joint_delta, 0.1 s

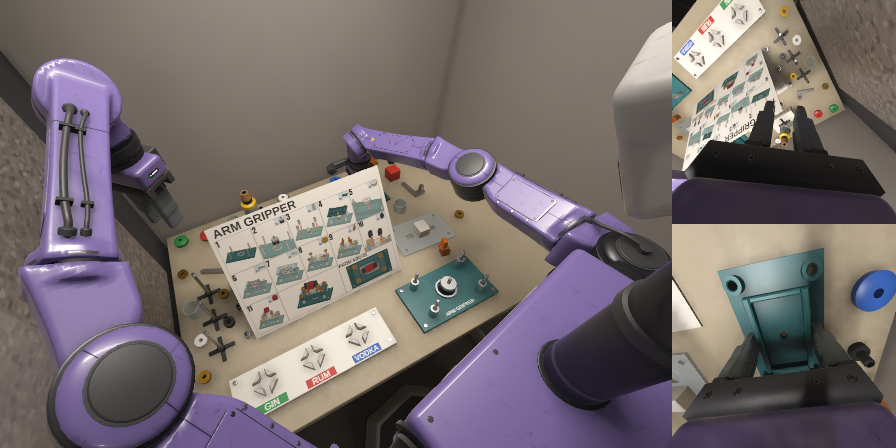R joints 90 11 61 27 89 92 -94, 686 -231 22, 0 0 -100, 98 -19 0, 72. L joints 133 27 55 51 -5 -132 9, 590 281 372, 1 -1 -100, 83 55 0, 29. Torso joints 749. Base. Camera 117 234 747, 54 -34 -77, -60 -80 -7

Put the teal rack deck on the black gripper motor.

R517516499535497500515490 B500500500
